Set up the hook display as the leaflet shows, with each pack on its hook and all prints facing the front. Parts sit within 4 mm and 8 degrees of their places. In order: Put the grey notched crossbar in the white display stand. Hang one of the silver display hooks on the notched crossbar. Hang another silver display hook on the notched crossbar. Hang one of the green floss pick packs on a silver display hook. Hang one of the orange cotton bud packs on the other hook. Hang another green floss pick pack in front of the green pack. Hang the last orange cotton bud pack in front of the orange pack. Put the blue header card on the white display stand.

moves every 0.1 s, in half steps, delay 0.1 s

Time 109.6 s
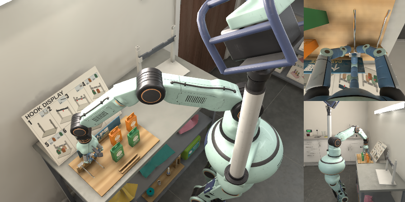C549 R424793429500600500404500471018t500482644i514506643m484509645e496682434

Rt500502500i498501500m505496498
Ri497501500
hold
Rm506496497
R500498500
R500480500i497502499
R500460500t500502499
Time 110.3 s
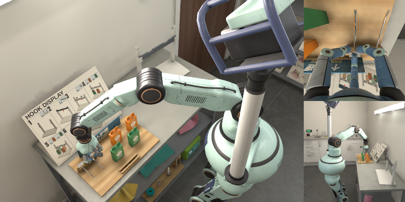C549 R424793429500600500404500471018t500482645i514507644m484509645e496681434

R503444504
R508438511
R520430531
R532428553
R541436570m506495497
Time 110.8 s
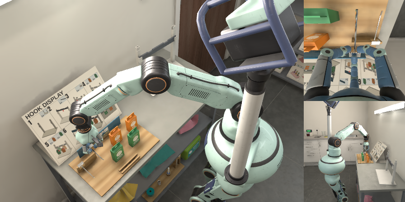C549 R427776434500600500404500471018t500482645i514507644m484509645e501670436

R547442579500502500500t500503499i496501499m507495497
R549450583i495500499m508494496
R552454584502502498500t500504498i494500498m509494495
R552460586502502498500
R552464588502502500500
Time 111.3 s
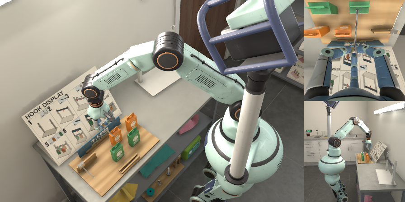C549 R442761458499600500404499472017t500483645i513507644m484509645e515650449

R554466586502504500500
R554466588
R554470588502502498500
R554472588502502500500t500502499i497502499m508495496
R554474588502504500500t500503499i496501499m509494496
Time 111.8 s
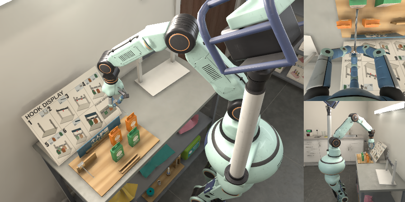C549 R455753480499600501403499474017t500483644i513507644m484509645e524643456

R555474590t500502499i497502499m508495496
R555476592504502499500t500501500i498502500m507495497
R555478590504504499500i499502500
R557478589i498502500
R557480591502502500500i498502500
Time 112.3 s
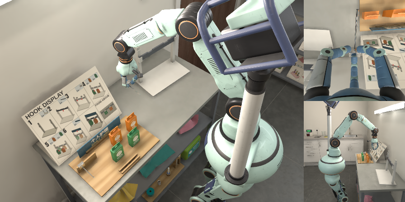C549 R470747504499600502403499477018t500482645i514508644m484509645e534637464

R555480590502504500500t499502499i497502499m508495496
R555482590i498502499
R555484592502502500500t499501499m507496496
R555486592502502500500t499502499m507495496
R555488592502504500500t499501500i498502500
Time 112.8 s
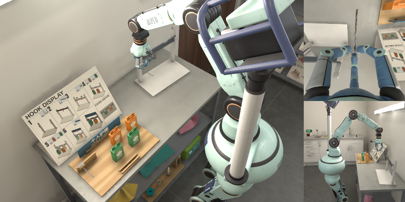C549 R485742529498600503402499480018t500482645i514508644m485509645e542636473

R555490592
R557492591504502499500
R555494592504502499500t499502499
R555496594502502500500t499503499i496501499m508495496
R555500594502502500500
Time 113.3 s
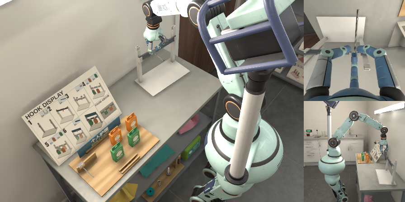C549 R501739554498600504402499482019t500482645i514508645m485509645e547640484

R553504594502502500500
R551508592
R548518587t499504498i495500498m510494495
R542526578t499504498
R526530552t499504498
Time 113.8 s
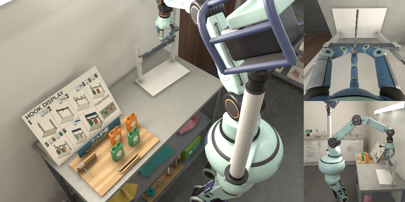C549 R515742578498600504401499483018t500482645i514507644m485509645e551650499

R514528530t499504498
R504518513t499502499i497502499m508494496
Rt499501500i498503500m506495497
hold
R500500500i498502500
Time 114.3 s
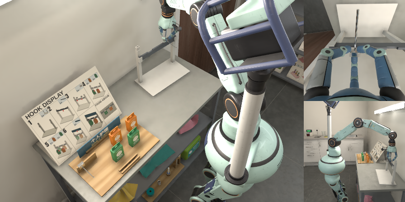C549 R518747584498600505401499483018t500482645i514508644m485509645e551656505

hold
hold
hold
R500502502495496497500
R499506506486490490500
R499510506486488488500
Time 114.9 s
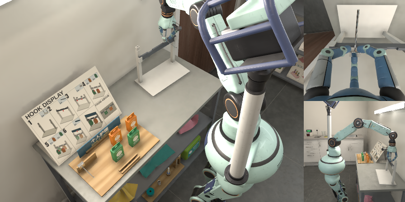C549 R518747584500600502402500481019t500482645i514508645m484509645e551657506

R501512504m507495496
R500510500498498498500
R502510498
R500512500
R500512500
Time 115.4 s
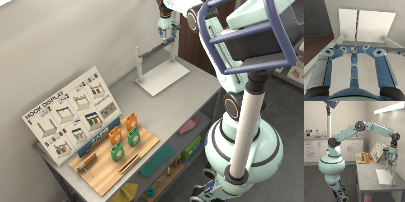C549 R518750585504600497403503476019t500482645i514508645m485509645e549664510

R500510500t499502499i497501499
R500510500
R500512500t499503499
R500512500t499503498m508495496
R500512500t499503498
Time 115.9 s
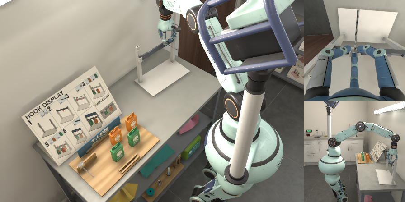C549 R518754585504600497403503476018t500482645i514508645m485509645e549665510

R500512500
R500508500t499502499
Rt499502499
hold
hold
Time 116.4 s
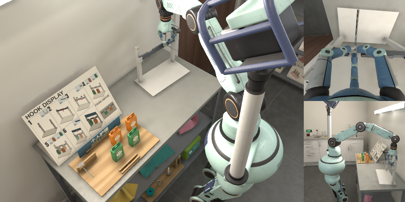C549 R518755585504600497403503476018t500482645i514508644m485509645e549666511

Rt499503499
Rt499503499
Rt499503499
hold
Rt499502499m507495496
Rt500501500i499500500m503497499
Rt500499500i501500500m499500500
R500498500t500498500i502501500m498501500
Rt500497500i503502500m498502500
hold
Rm499501500
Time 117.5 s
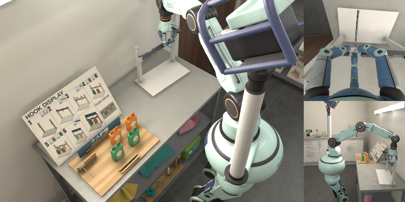C549 R518755585504600497403503476023t500480645i516509645m483510645e549666511

Rt500498501i503502501m498501501
Rt500497501i504503502m497501501
Rm497501501
R500486498t500498501
R500464498
R493450483t500499500i501501500
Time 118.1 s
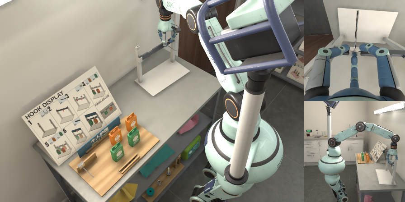C549 R518753585504600497403503476032t500476646i521512646m479512646e549666510

R482448458
R468456433
R456468414m499501500
R450482403
R448492402498500502500
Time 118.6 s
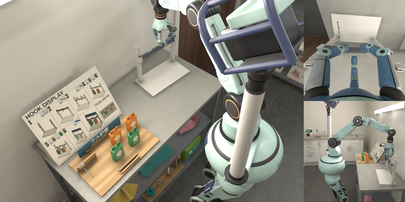C549 R510742569504600498403504476033t500475646i521513646m479512646e547652500

R446498402498498502500
R446502404
R444508404
R442510405
R442512405500498502500
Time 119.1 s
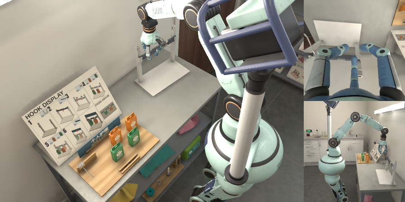C549 R495742543504600498403503475034t500475646i521513646m478513646e543642485

R443516407
R443516407
R443518407
R441520407
R441520409498498502500
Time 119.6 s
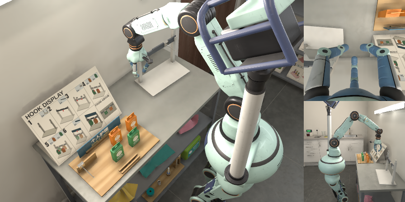C549 R479747517503600498403503475034t500475646i522513646m478513646e537639473

R441522409
R441524409500498502500
R441524409
R441522409
R439524409498498502500
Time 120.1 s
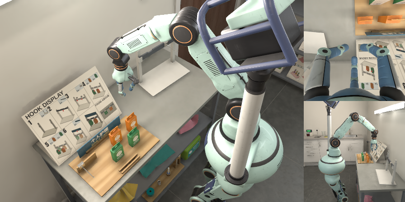C549 R461754490502600499404502473034t500475646i522513646m478513646e527642462

R439526409
R441526411
R439526411500498502500
R441526411
R441528409
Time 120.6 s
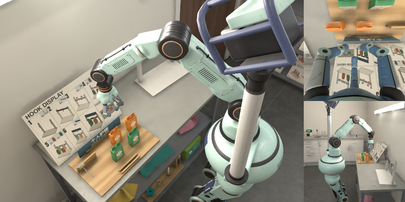C549 R446760468502600500404501472034t500475646i522513646m478513646e518648454

R441528411
R441528411500498502500
R441530411
R441532411
R441532411
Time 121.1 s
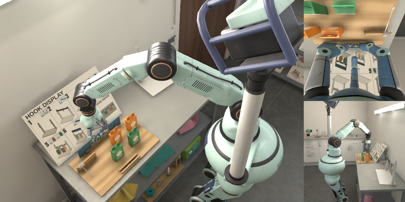C549 R430768443501600500404501471034t500475646i522513646m478513646e506660443

R442534413
R444542417
R450548426
R464546446
R480540469
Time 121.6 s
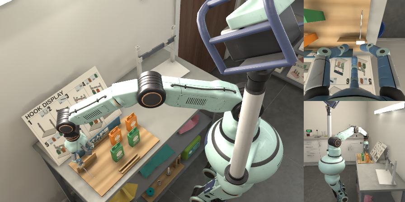C549 R415779421501600500404501471034t500475646i522513646m478513646e496682431

R492526487
R497514494
R498504498
hold
hold
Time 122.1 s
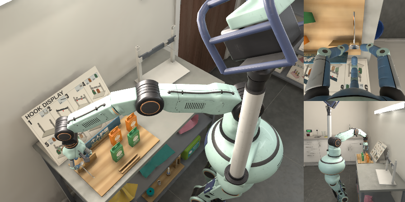C549 R414784418501600500404501471034t500475646i522513646m478513646e494690428

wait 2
R500520500500500502500t500501500
R502542500t500503499i496497498m504498498
R502548500t500503500i498498500m503498500
R500538500t500502499i497498499m503498499
R500522502t500504499i494497498m506497498
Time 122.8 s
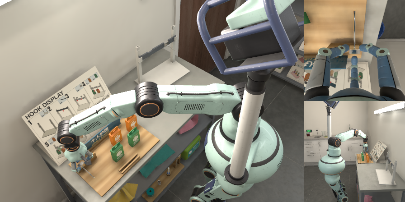C549 R414791418500600500404500471029t500477646i519511646m481512645e493693428

Rt500500501i499500500m500500501
R500500500t500503499i496498499m503498499
Rt500503499i496498499m503498499
Rt500507497i492496496m508495496
Ri494497497m506496497
